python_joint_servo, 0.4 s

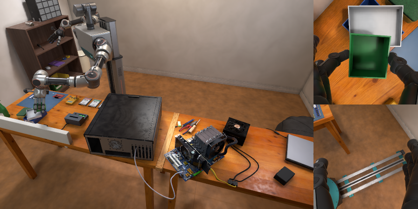R joints 78 147 -85 138 -59 38 -126, 285 -480 278, 73 15 -67, 22 -97 2, 126, tips 0 -75 145, 23 74 147, 0 74 147, -23 74 147. L joints 64 49 -57 83 -113 80 -76, 672 320 113, 35 -9 -93, -24 -97 1, 59, tips 0 45 145, 23 -80 144, 0 -32 146, -23 -80 144. Torso joints 609. Base. Camera 715 1716 944, -51 -62 -60, -77 64 0
right.servo_j([1.360, 2.561, -1.479, 2.407, -1.033, 0.661, -2.200])
right.gripper.move(0.126)
right.move_thumb(0.000, -0.075, 0.145)
right.move_index(0.023, 0.074, 0.147)
right.move_middle(0.000, 0.074, 0.147)
right.move_ring(-0.023, 0.074, 0.147)
left.servo_j([1.121, 0.852, -0.998, 1.448, -1.974, 1.389, -1.323])
left.gripper.move(0.059)
left.move_thumb(0.000, 0.045, 0.145)
left.move_index(0.023, -0.080, 0.144)
left.move_middle(0.000, -0.032, 0.146)
left.move_ring(-0.023, -0.080, 0.144)
torso.move(0.609)
base.move(0.000, 0.000, 0.000)

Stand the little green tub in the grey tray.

right.servo_j([1.363, 2.563, -1.481, 2.408, -1.032, 0.661, -2.202])
left.servo_j([1.172, 0.700, -1.024, 1.276, -2.057, 1.385, -1.262])
left.gripper.move(0.044)
left.move_thumb(0.000, 0.035, 0.144)
left.move_index(0.023, -0.078, 0.145)
left.move_middle(0.000, -0.019, 0.144)
left.move_ring(-0.023, -0.078, 0.145)
